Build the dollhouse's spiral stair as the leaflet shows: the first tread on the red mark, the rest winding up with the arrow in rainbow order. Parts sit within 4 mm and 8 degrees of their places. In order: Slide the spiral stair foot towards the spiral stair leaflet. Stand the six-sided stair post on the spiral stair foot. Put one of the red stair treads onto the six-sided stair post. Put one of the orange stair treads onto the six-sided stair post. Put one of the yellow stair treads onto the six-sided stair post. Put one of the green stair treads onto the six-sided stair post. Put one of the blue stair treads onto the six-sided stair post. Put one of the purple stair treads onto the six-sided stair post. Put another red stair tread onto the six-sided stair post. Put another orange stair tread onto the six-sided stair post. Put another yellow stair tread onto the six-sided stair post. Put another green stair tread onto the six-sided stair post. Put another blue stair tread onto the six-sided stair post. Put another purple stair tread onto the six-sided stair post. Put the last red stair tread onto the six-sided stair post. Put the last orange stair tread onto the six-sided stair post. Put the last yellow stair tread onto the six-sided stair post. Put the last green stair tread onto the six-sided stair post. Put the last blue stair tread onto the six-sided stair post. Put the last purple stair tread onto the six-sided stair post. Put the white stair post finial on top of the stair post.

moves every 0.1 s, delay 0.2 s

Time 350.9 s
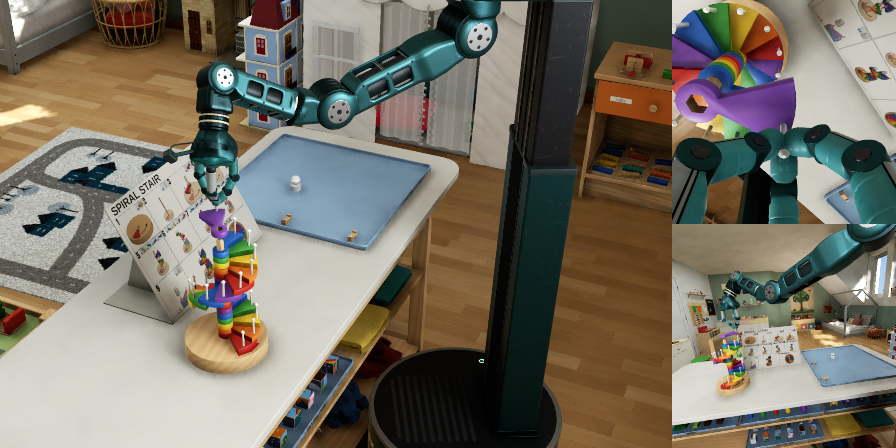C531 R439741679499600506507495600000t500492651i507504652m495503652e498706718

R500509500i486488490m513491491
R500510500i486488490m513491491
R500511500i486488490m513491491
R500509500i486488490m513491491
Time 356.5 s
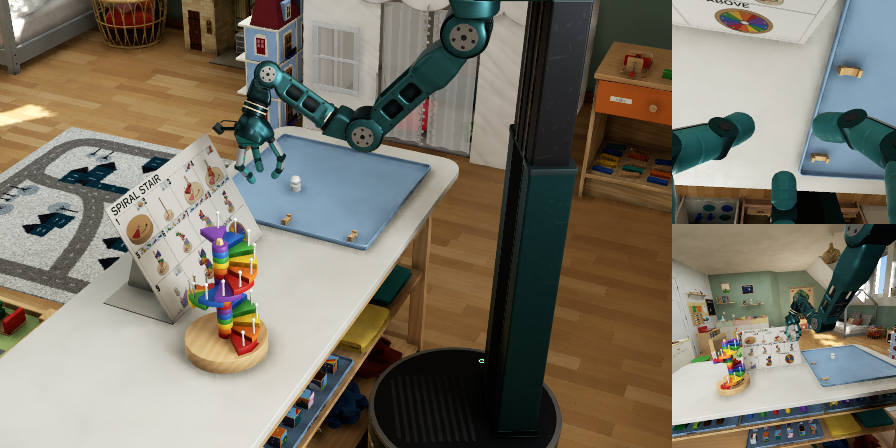C531 R456773766513599503572489569046t500469652i527515652m473516653e519742763

R513521562500528501500
R512522563501530502500
R511523563502530503500
R511524562503529504500
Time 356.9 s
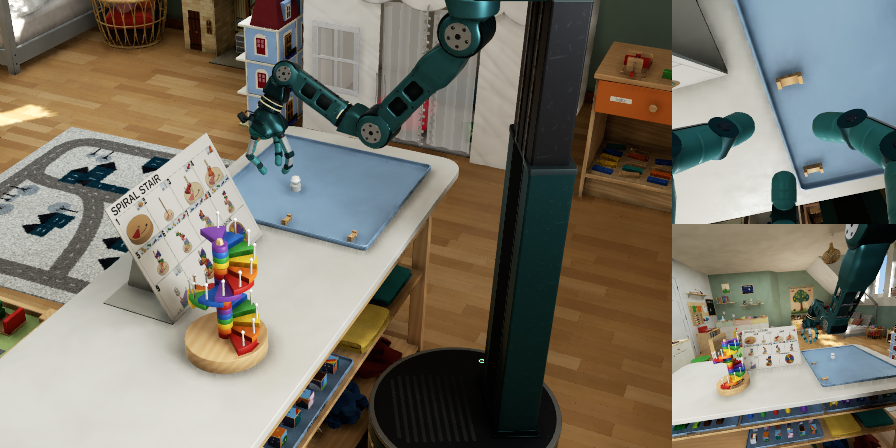C531 R463784797513599495595489529046t500469652i527515652m473516653e527745773

R513525561505529505500
R515526556506527505500
R516526549506523504500
R513522537505516503500
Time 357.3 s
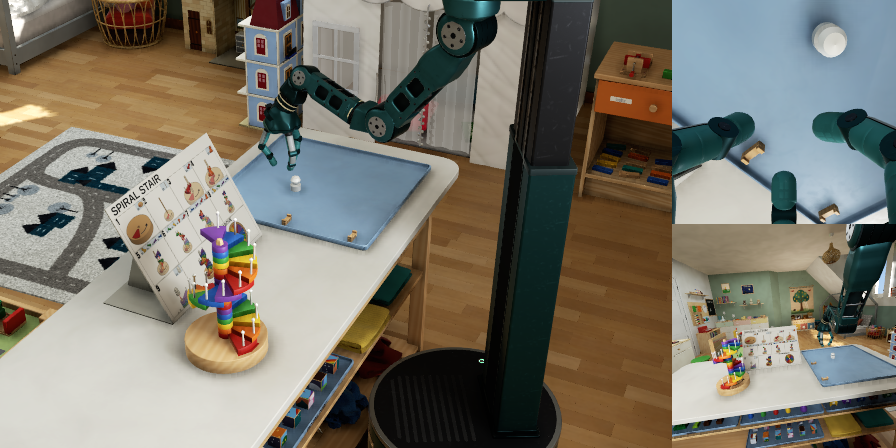C531 R468794820506600494599493490046t500469652i527515652m473516653e533745781

R507517522504509502500
R502511509502504502500
hold
R500500499501500500500
